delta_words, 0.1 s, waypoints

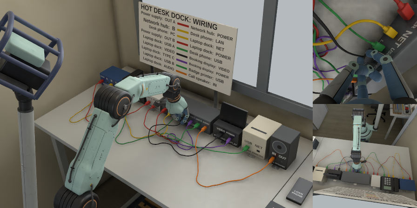R 37 1134 1456, 18 96 20, 63 -27 73, 21, tips 0 28 102, 14 3 149, -10 -8 146. Base. Camera 1179, -4 58 81, 100 7 0

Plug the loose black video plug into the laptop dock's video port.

R left 7 down 2 near 8 tipaway 0 close 15t500500501i490504497m504515502 B500499500
